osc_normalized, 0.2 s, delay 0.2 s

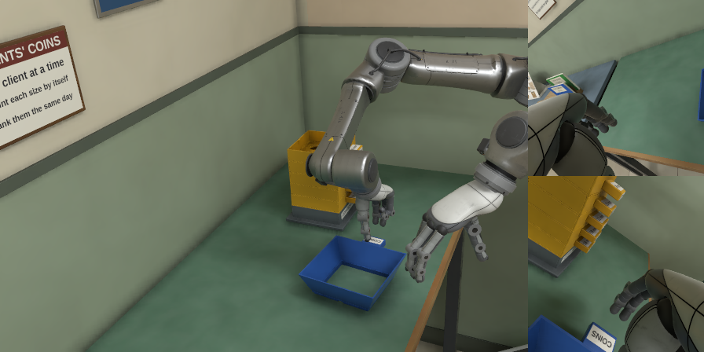R 569 -132 101, 0 0 -100, -73 -68 0, 57, tips 13 14 134, 25 88 135, 7 88 135, -11 44 71. L 580 217 240, 0 0 -100, -100 0 0, 104, tips 9 10 133, 25 -112 135, 6 -113 135, -11 -113 131. Base. Camera 1003 924 807, -16 -89 -44, -97 22 -10

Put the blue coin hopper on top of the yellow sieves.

[-0.001, 0.002, -0.097, 0.000, 0.000, 0.000, -0.10, 0.000, 0.000, 0.000, 0.000, 0.000, 0.000, 0.000, 0.000, 0.000, 0.000, 0.000, 0.000, 0.000, 0.000, 0.000, 0.000, 0.000, 0.000, -1.00, 0.000, 0.000, 0.000, 0.000, 0.000, 0.000, 0.000, 0.000, 0.000, 0.000, 0.000, 0.000, 0.000, 0.000, 0.000]
